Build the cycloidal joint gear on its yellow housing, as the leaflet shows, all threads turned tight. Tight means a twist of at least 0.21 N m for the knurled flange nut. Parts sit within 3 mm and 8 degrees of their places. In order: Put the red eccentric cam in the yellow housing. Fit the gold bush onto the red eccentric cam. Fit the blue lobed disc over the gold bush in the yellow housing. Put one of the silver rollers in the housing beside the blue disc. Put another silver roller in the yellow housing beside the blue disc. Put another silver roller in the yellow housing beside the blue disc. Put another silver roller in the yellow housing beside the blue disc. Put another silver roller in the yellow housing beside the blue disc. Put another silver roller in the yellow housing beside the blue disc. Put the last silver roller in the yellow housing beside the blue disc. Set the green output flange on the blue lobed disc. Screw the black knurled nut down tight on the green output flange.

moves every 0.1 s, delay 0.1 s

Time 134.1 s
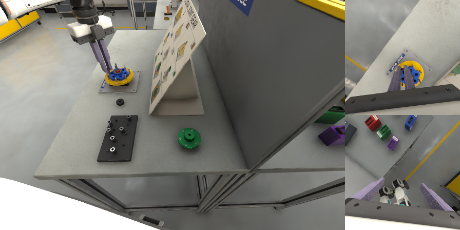C549 R600545265500600500557500418128e631511206 L436587382500600500565500576011e411522311 E515549

hold
hold
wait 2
L500501499500500500510
L500501500500500500509
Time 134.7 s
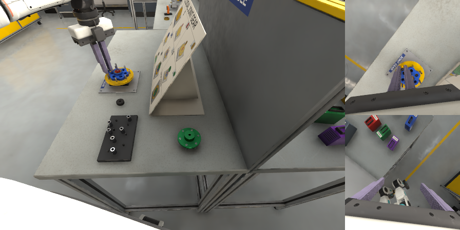C549 R600545265500600500557500418128e631511206 L436588382500600500565500576011e411523311 E515549

hold
hold
hold
hold
